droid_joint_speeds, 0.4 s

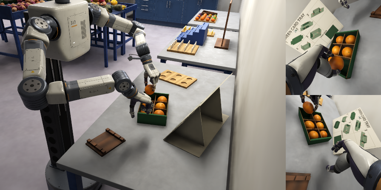R joints 50 50 -58 100 73 -57 -12, 553 -183 1002, 0 0 -100, 61 79 0, 60, tips 15 9 124, 23 84 125, 6 84 125, -10 41 66, -22 39 60. L joints 55 51 -77 117 42 -55 39, 494 132 973, 0 0 -100, -84 54 0, 34, tips 15 -13 125, 15 -79 126, 6 -45 63, -10 -42 56, -22 -42 51. Torso joints 828. Base. Camera 862 -1039 1624, -29 82 -50, 94 35 4

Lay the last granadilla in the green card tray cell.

[0.00, 0.00, 0.00, 0.00, 0.00, 0.00, 0.00, 0.38, 0.000, 0.000, 0.000, 0.000, 0.000, 0.000, 0.000, 0.000, 0.000, 0.000, 0.000, 0.000, 0.000, 0.000, 0.000, -0.10, -0.04, -0.03, -0.10, -0.11, 0.10, 0.00, 0.80, 0.000, 0.000, 0.000, 0.000, 0.000, 0.000, 0.000, 0.000, 0.000, 0.000, 0.000, 0.000, 0.000, 0.000, 0.000, 0.000, 0.000, 0.000, 0.000]
